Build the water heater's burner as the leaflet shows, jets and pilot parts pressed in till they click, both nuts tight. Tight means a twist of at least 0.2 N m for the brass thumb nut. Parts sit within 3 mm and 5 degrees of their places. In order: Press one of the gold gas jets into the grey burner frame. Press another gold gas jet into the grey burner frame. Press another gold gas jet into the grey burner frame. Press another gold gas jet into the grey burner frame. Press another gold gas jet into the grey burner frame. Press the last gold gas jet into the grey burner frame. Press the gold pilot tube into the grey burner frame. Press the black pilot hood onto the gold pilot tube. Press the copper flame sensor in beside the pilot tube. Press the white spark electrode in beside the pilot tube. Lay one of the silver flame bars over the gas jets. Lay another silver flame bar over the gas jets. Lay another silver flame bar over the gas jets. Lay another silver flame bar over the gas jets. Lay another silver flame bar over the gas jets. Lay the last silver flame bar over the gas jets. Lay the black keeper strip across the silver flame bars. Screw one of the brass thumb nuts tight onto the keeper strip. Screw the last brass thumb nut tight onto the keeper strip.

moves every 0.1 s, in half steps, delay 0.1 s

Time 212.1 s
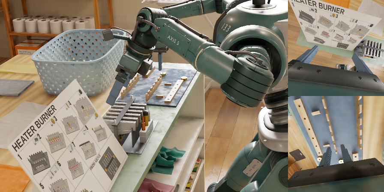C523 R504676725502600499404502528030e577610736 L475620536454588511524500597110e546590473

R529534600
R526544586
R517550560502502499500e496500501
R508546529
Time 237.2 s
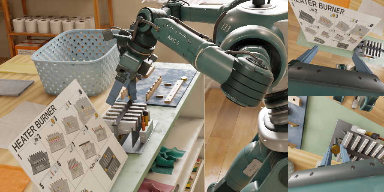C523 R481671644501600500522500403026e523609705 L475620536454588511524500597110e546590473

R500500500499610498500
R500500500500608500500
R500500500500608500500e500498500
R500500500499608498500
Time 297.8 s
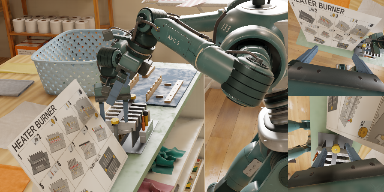C523 R468671597500600500400500490060e508612660 L475620536455588511524500597110e546590473

R500490500499568498500
R501472502499540498500
R507452513500518500500
R519440531500518500500e500462542
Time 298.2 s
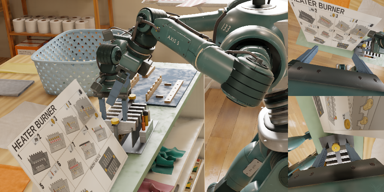C523 R468667598501600500403501526060e508611660 L475620536455588511524500597110e546590473

R529432551500526500500
R536434566500532500500
R542436572501534497500
R543436574501536497500
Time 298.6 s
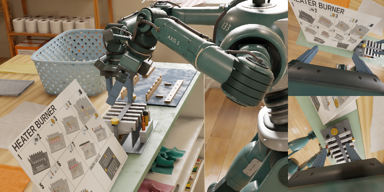C523 R473656607500600500409500542060e509604672 L475620536454588511524500597110e546590473

R544438571501536497500
R542440570500534500500
R536456561500528500500
R527482546501520497500e522486545
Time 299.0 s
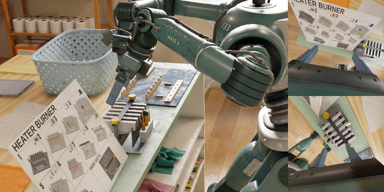C523 R483641623499600500424500565060e514598688 L475620536455588511524500597110e546590473

R516500528501510497500
hold
hold
R500500500
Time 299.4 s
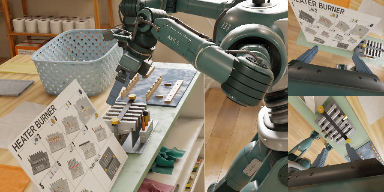C523 R486640628500600500429500570060e517597695 L475620536454588511524500597110e546590473

hold
hold
hold
hold
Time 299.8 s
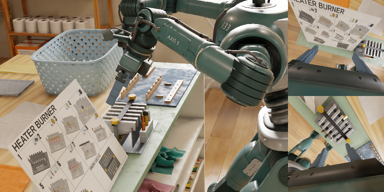C523 R486640628501600500429500570060e517597695 L475620536455588511524500597110e546590473

hold
hold
hold
hold
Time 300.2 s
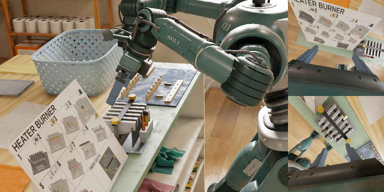C523 R486640628501600500429500570060e517597695 L475620536455588511524500597110e546590473

done
